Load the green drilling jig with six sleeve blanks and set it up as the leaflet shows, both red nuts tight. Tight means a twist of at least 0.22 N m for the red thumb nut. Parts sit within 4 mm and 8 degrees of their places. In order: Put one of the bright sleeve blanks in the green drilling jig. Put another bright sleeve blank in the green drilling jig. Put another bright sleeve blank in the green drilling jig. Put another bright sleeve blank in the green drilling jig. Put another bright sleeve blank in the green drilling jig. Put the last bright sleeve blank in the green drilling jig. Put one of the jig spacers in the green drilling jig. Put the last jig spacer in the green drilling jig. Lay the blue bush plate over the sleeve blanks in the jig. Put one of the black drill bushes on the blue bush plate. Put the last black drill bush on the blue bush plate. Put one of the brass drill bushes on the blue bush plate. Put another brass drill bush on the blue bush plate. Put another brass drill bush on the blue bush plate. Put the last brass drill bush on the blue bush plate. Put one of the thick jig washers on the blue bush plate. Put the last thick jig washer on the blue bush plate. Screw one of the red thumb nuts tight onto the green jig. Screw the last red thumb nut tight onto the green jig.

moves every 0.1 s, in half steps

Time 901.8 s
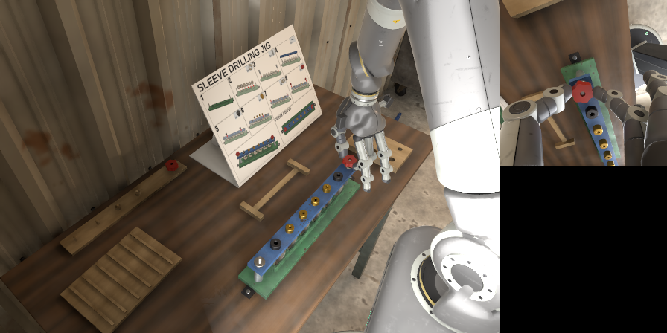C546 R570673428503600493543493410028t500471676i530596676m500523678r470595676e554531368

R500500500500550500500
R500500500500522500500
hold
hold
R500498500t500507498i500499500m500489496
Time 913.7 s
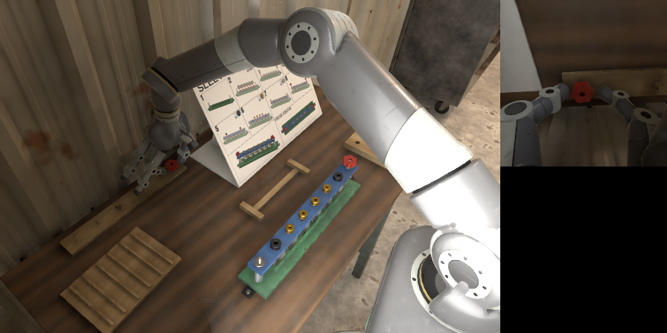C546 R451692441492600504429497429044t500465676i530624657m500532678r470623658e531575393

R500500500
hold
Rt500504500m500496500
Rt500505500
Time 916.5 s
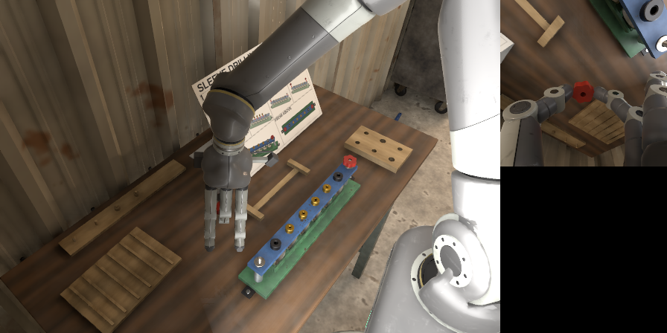C546 R492668383491600497511498401028t500472675i530603673m500524677r470602674e565530372

R558478418496462498500
R558480418497464499500
R556482418497464499500
R553490421499464498500e535478458
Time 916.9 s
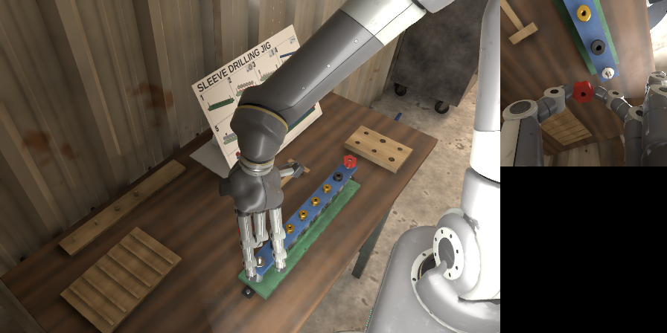C546 R505664365493600494539498408028t500472675i530603673m500524677r470602674e574522360

R546498433499470498500e525484468
R529514455497480499500e508496493
R514528477497490499500
R505522492497496499500
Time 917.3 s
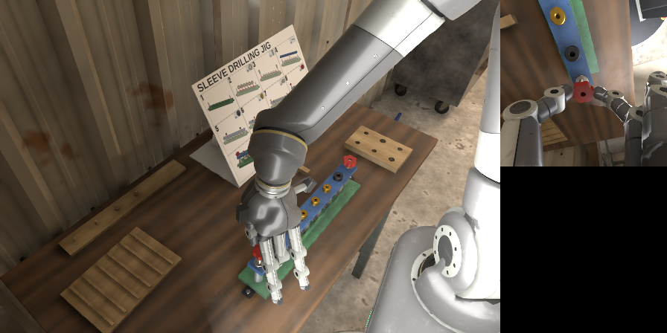C546 R511667357494600493551497414028t500472675i530603673m500524677r470602674e576520357

hold
hold
hold
R497504502
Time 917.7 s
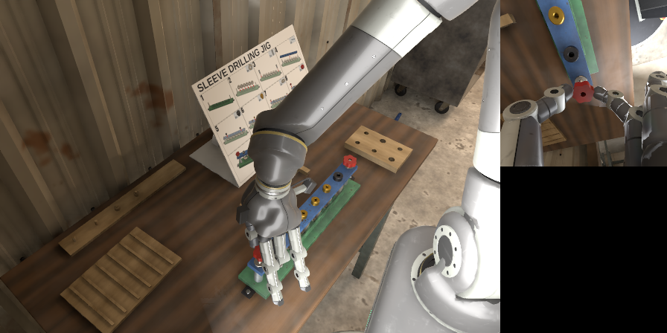C546 R511668357494600493551497414028t500472675i530603673m500524677r470602674e576521358

R496508500
R497510499
R498512501
R500512500
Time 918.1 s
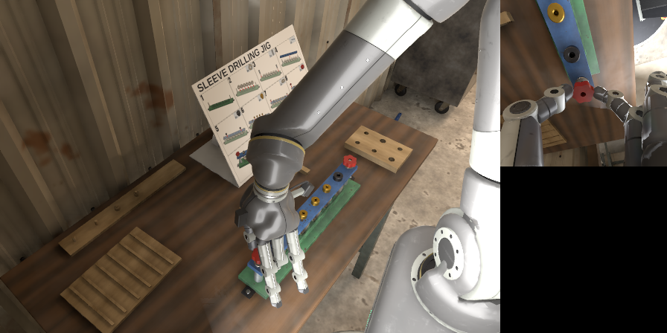C546 R510670357494600493551496414028t500472675i530603673m500524677r470602674e574522361

R500510500
R500510500
R500510500
hold
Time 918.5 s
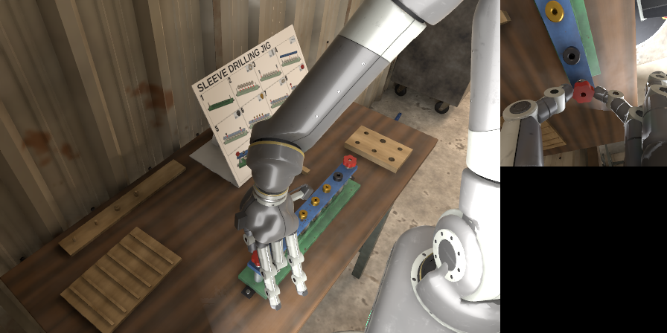C546 R510672357494600493551497414028t500472675i530603673m500524677r470602674e572523362

hold
R502502499500522500500
R502502499500550500500
R502502499502572499500
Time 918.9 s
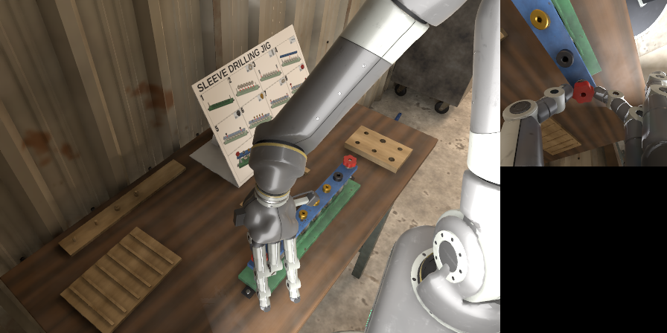C546 R510672357492600494527497404028t500473675i530603673m500524677r470602674e571522359

R502502499502588499500
R502502499500594500500
R502502499500592500500
R502502499500588500500
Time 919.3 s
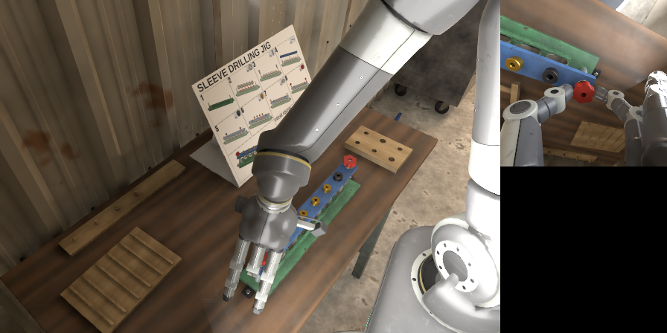C546 R510672356491600501459497409028t500473675i530603673m500524677r470602674e567519348

R499502498500586500500
R500500500500586500500
R500502500500586500500
R499502498502584499500
